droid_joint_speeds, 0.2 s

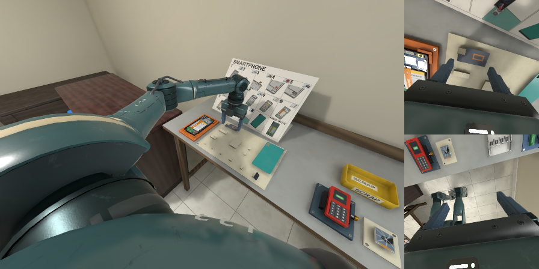R joints 113 77 -81 119 -69 114 -133, 331 -340 259, 0 0 -100, 0 -100 0, 110. L joints 80 39 -84 64 83 -86 28, 582 303 34, 1 -1 -100, 6 -100 1, 78. Torso joints 351. Base. Camera 91 56 460, 54 49 -68, 67 -74 0

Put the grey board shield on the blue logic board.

[0.00, 0.00, 0.00, 0.00, 0.00, 0.00, 0.00, 0.00, -0.05, -0.03, -0.01, -0.07, -0.02, 0.05, -0.08, 0.29, 0.000, 0.000, 0.000, 0.00]
